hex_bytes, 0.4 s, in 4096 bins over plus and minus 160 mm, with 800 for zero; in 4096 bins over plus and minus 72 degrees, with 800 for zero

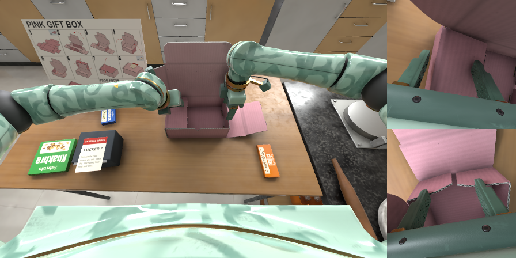R 130 455 348, 0 100 0, 3 0 -100, 68. L -81 454 366, 15 85 50, 98 -18 1, 64. Base. Head 0 60. Camera 1336, 0 87 50, 100 0 0

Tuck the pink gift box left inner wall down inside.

80080080080080080061372076A9848BA801869A43800800800800800
